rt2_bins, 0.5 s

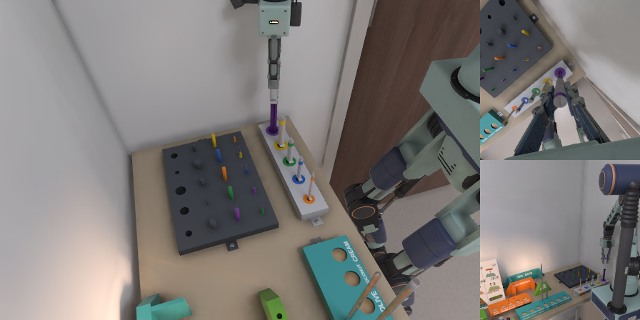R 427 -168 179, 0 0 -100, -23 -97 0, 20. Base. Camera 538 466 608, -1 -67 -75, -99 9 -6

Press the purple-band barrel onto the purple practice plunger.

0 128 128 123 128 128 183 255 128 128 128
